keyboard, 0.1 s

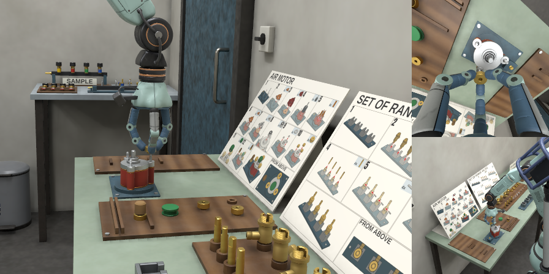R -116 267 1090, 0 100 0, -26 0 97, 20, tips 0 -18 146, 15 9 146, -16 9 146. Base. Camera 364, 1 22 98, 100 -4 0

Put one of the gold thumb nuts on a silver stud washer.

> f1 x15
